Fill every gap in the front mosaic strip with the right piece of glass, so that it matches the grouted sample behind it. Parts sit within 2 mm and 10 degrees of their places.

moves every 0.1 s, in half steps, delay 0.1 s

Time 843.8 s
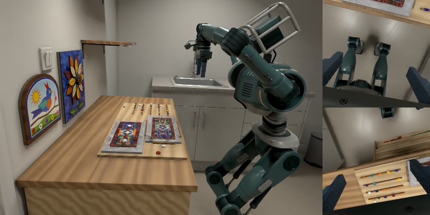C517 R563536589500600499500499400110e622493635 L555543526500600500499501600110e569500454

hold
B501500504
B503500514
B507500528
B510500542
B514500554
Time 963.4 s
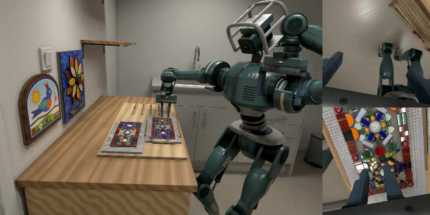C517 R511603532500600499400500499025e522554607 L595543411501600500446500584110e658522390

R470500595
R470500595
R472500594
R470500595
R469500597
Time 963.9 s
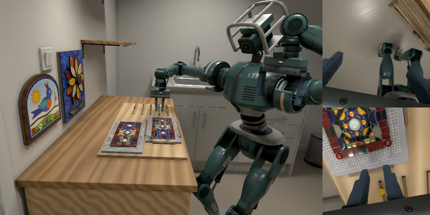C517 R503603557500600499400500499025e540544623 L595543411501600500446500584110e658522390

R469502597
R472504596e551478525
R470506593500498500500e546484521
R468508593e534486513
R475510580e523486507
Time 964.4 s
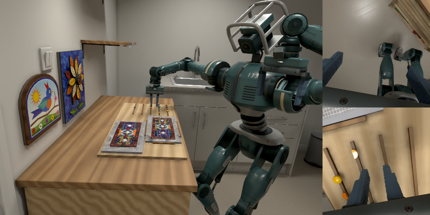C517 R495604580500600499400500499025e551539629 L595543411501600500446500584110e658522390

R481512561e513496504
R488510538e508498502
R493506521500500500500
hold
R499502502
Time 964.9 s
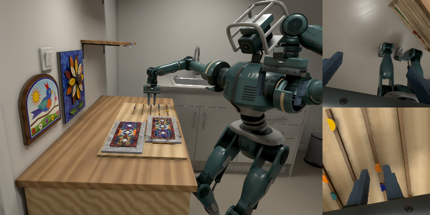C517 R491606593500600499400500498025e555537630 L595543411501600500446500584110e658522390

hold
hold
R499514502502500501496
R499526504
R499526504
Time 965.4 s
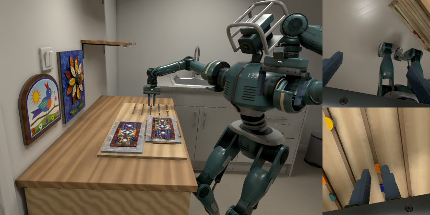C517 R491608593500600500400500498021e555537630 L595543411501600500446500584110e658522390

R497518501
R498510499
hold
R500502500
R500500500500500500480
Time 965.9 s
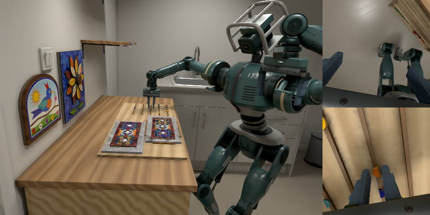C517 R491612593500600500400500498021e554537630 L595543411501600500446500584110e658522390

R500500500
hold
hold
hold
hold
R500488500
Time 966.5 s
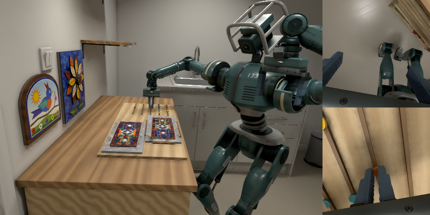C517 R491612593500600500400500498010e554537630 L595543411501600500446500584110e658522390

R501476498
R502468486
R505468466
R507472433
R509480404
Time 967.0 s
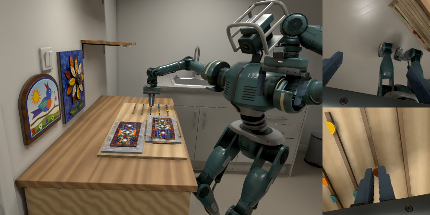C517 R491606590500600500400500498010e554537630 L595543411501600500446500584110e658522390

R512488390502502501500
R512496390
R512498388
R512500388
R512500388498502499500
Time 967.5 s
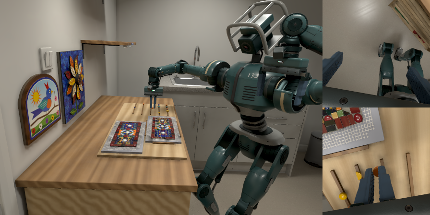C517 R495603562500600501400500499010e539545623 L595543411501600500446501584110e658522390

R510500390e428536435
R512500390e429528425
R510500388e431530413
R510502388499502502500
R513504393
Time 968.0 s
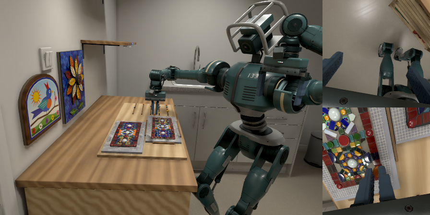C517 R498603532500600501400500500010e520554604 L595543411501600500446501584110e658522390

R510504409
R508504429500500500500
R504504455
R502504475
hold
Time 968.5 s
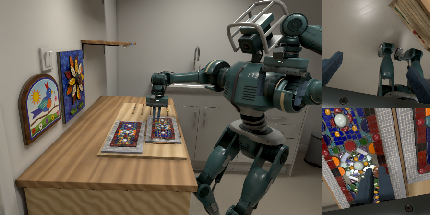C517 R501604511500600501400500501010e511560584 L595543411501600500446501584110e658522390

R501500498
hold
hold
R500512500
R501522498
R501526498
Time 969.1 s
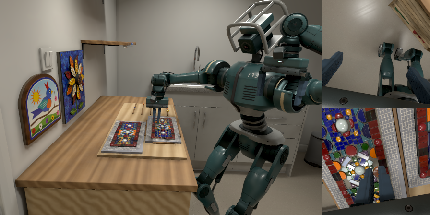C517 R501606510500600500400500501010e511560583 L595543411501600500446500584110e658522390

R501522498498500499500
R501518498
R500512500
R500506500
R500504500
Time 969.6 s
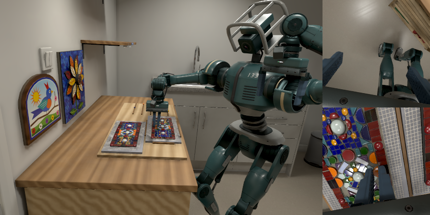C517 R501610509500600499400500501010e511562584 L595543411501600500446500584110e658522390

hold
hold
hold
R500498500500500500510
R500500500500500500506
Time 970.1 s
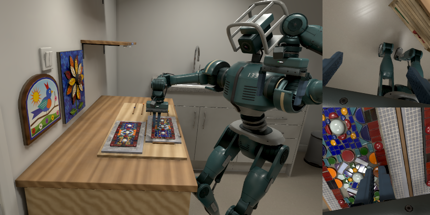C517 R501611509500600499400500501010e511563584 L595543411501600500446500584110e658522390

R500500500
hold
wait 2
R500488500
R499476502500500500509
R497470516
